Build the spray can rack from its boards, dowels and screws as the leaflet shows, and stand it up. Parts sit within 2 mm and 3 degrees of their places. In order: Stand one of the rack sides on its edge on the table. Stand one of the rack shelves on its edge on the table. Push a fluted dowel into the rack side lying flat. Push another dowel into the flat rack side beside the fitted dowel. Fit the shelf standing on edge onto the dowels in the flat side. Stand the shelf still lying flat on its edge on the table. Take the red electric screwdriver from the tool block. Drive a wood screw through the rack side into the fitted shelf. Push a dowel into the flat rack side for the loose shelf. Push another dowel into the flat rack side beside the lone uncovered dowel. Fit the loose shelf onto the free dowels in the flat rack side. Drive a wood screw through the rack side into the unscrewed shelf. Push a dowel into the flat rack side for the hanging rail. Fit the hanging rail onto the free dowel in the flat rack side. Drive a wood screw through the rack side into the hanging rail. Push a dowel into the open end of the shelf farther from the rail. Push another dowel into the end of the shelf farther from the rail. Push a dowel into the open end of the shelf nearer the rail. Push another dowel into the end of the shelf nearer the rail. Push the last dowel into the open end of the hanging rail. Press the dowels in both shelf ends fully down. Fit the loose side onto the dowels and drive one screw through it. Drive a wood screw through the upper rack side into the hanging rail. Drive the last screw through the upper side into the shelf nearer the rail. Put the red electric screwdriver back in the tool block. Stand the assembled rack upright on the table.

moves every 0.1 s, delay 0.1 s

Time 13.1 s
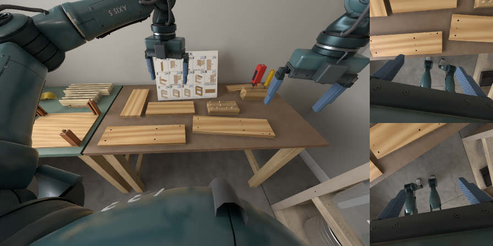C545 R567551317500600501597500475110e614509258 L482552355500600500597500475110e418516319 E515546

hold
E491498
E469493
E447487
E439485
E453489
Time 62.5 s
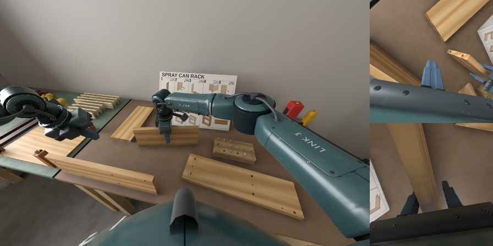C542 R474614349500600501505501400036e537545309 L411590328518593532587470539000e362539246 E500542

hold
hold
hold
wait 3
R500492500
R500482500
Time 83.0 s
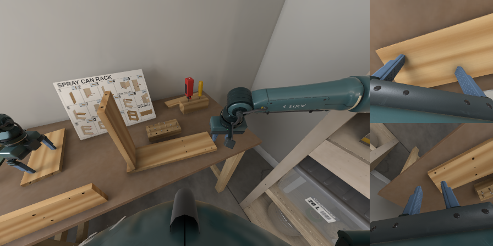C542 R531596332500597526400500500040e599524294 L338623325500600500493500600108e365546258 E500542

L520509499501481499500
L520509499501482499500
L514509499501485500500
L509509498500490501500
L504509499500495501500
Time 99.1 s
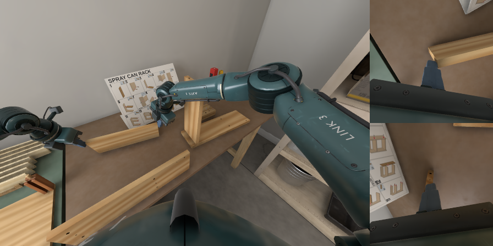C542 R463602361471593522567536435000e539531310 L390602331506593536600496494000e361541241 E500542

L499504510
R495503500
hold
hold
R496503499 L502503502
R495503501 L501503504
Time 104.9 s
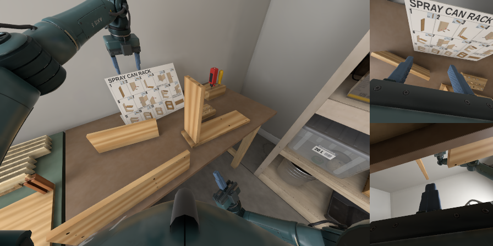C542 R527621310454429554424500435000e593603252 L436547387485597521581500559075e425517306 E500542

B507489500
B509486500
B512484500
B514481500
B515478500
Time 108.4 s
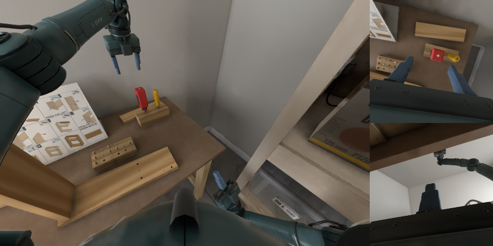C542 R527621310454429554424500435000e593603252 L436547387485597521581500559075e425517306 E500542

B507490499
B505493500
hold
hold
hold
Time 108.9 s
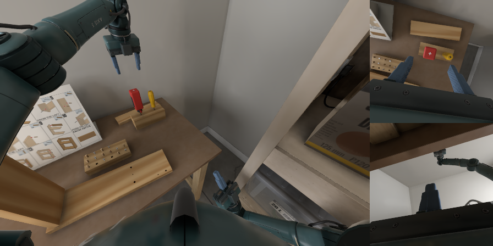C542 R527621310454429554424500435000e593603252 L436547387485597521581500559075e425517306 E500542

L500508500
L500517501
L499529502
L499536503
L499536503
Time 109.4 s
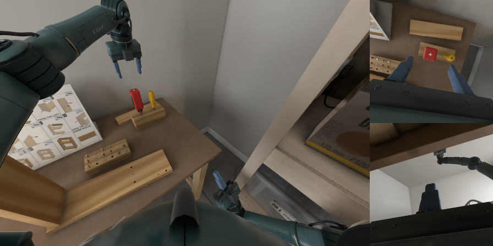C542 R527621310454429554424500435000e593603252 L435554387485597521581500559075e422521306 E500542

L499529502
L499519501
L500511500
L500505500
hold
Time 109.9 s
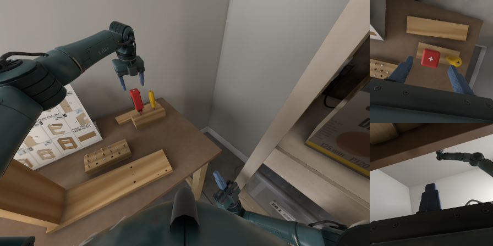C542 R527621310454429554424500435000e593603252 L435567388485597521581500559075e418527307 E500542

hold
L500500500
L500501501
L499505501
L498511501
L497520502
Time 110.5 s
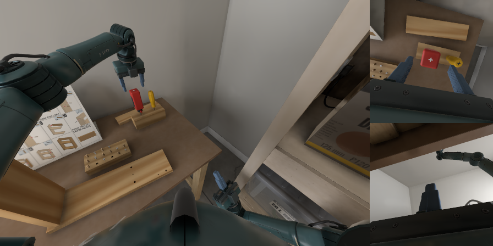C542 R527621310454429554424500435000e593603252 L435569388485597521581500559075e418528307 E500542

L496527504
L496531504
L495530504500501500500
L496525504
L497519503
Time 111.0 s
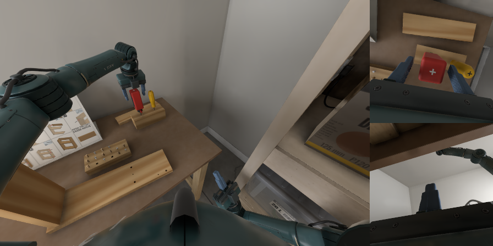C542 R527621310454429554424500435000e593603252 L433583390485597521581500558075e417534307 E500542

L499510502
hold
hold
L500500500500500500460
L500500500500500500460
L500500500500500500460
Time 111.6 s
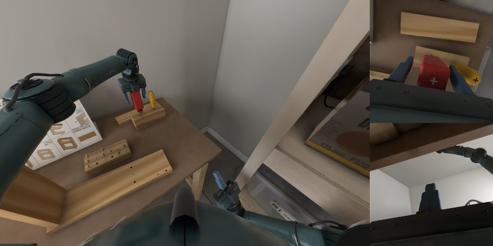C542 R527621310454429554424500435000e593603252 L432586391485597521581500558075e417537307 E500542

L500500500500500500460
L500500500500500500460
L500500500500500500460
L500500500500500500490
L500500500500500500490
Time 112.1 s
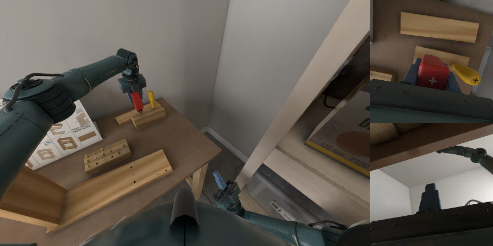C542 R527621310454429554424500435000e593603252 L432586391485597521581500558042e417537307 E500542

L500500500500500500490
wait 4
L500493500
L500486500
L500474500
L501467499
L501463499
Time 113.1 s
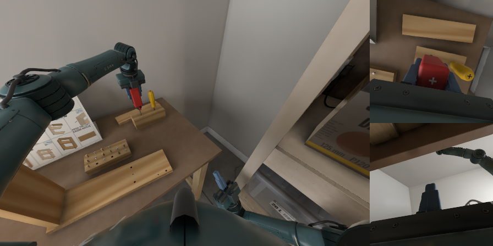C542 R527621310454429554424500435000e593603252 L432580391485597521581500558042e418534307 E500542

L500464500
L500468500
L501474500
L500485500
hold
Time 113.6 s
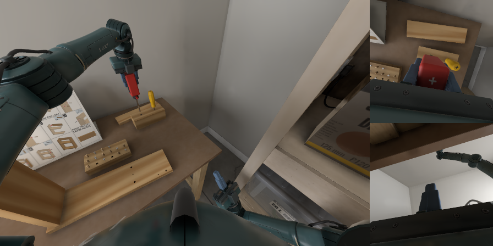C542 R527621310454429554424500435000e593603252 L432564391485597521582500558042e422526308 E500542

hold
L500499500 B499500501
B491500509
B477502522
B460503537
B449504548
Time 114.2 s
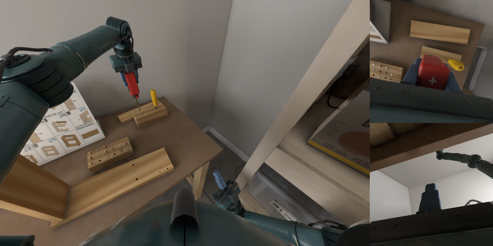C542 R527621309454429554424500435000e593603251 L432564391485597521581500558042e422525307 E500542

B444504552
B448504549
B458503539
B474502525
hold
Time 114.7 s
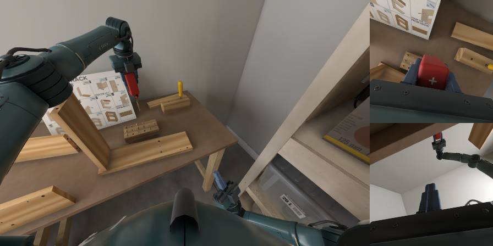C542 R527621310454429554424500435000e593603252 L432564391485597522581499558042e423526308 E500542

hold
hold
L500499499
hold
hold
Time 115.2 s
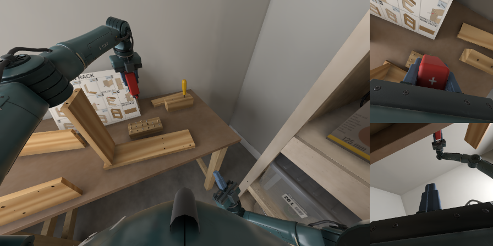C542 R527621310454429554424500435000e593603252 L432564391485597521582500558042e422526307 E500542

hold
hold
L503503491500503500500
L506509480500506500500
L508515469500508500500
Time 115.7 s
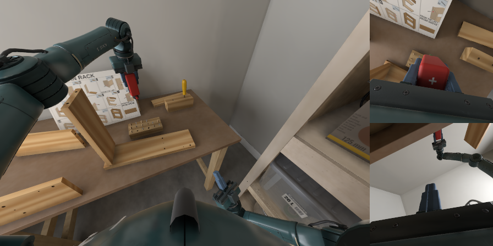C542 R527621309454429554424500435000e593603251 L433565388485597522583500556042e420526307 E500542

L510517463499510499500
L511516464499510500500
L509513471499508500500
L506509480500505500500
L504505488500503499500
